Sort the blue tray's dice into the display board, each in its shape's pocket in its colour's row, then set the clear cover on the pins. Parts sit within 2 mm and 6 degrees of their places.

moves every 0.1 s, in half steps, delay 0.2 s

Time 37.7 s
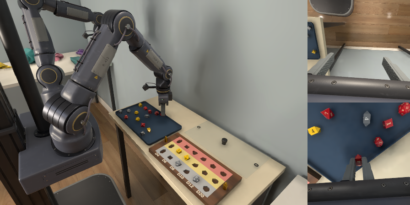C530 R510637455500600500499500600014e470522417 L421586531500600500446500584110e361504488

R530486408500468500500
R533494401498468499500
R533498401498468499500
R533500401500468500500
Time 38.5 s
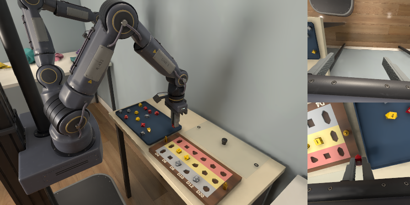C530 R523630419500600500453500588014e476515390 L422586531500600500446500584110e361504488

R505508478500486500500
R501504492
hold
hold
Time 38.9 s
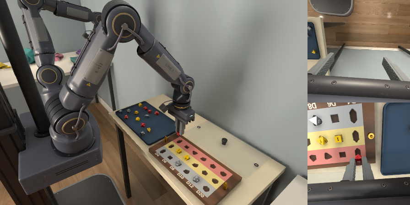C530 R526632409500600500439500579014e478516385 L422586531500600500446500584110e361504488

R499512497
R501524498
R500530500
R499532502
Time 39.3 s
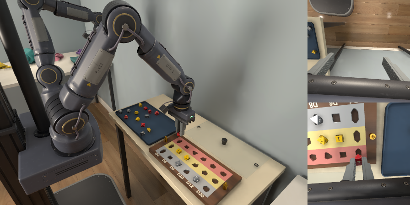C530 R526633409500600500439500579014e479517385 L422586531500600500446500584110e361504488

R498530499
R498524499
R498514499
R498508499500502500510
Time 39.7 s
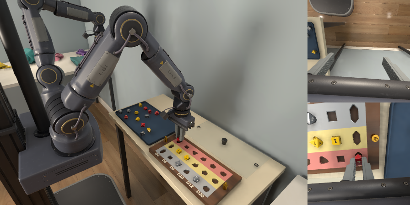C530 R527640409500600500439500579014e483520387 L422586531500600500446500584110e361504488

R498502499500502500507
R500500500500500500500
hold
R498496499
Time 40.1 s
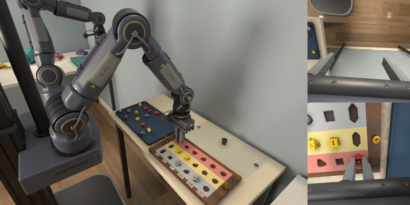C530 R526643409500600500439500580014e484521388 L422586531500600500446500584110e361504488

R498482499
R498470499
R495458502500504500500
R488456508500506500507
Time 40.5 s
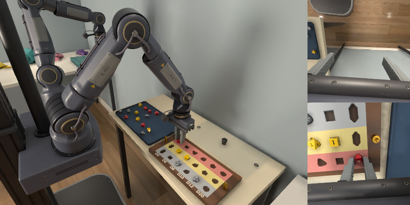C530 R526642409500600500439500579021e483521388 L422586531500600500446500584110e361504488

R469472521500512500500
R449490536500516500500
R431498552500518500500
R419498563500518500500
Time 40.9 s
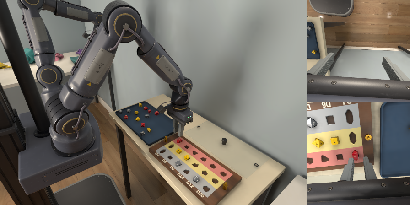C530 R523634411500600500443500582021e478516387 L422586531500600500446500584110e361504488

R412498566500518500500
R413500566500518500500
R413502566502518501500
R414504565502518501500
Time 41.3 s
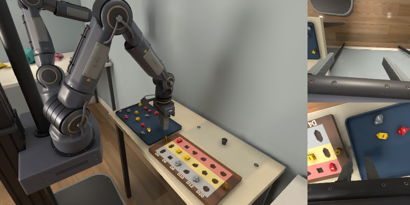C530 R507634424500600500455501589028e470512394 L422586531500600500446500584110e361504488

R428510553500518500500
R442514542500516500500
R464514526502510501500
R482514512502506501500
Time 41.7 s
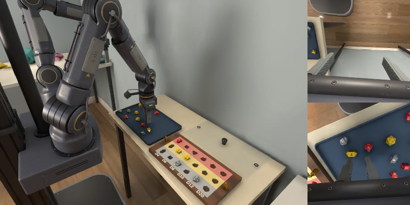C530 R489635438501600500468501595028e461511405 L421586531500600500446500584110e361504488

R492508503
hold
hold
hold
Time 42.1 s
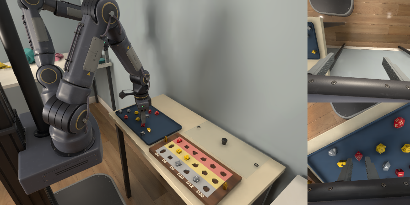C530 R484638442500600500473500596028e459512410 L422586531500600500446500584110e361504488

hold
R500520500
R501536498500502500500
R499532497
R499520497500500500500
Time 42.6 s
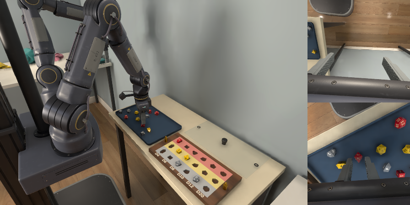C530 R484640442500600500473500596028e460513411 L421586531500600500446500584110e361504488

hold
hold
hold
R498500499500500500472
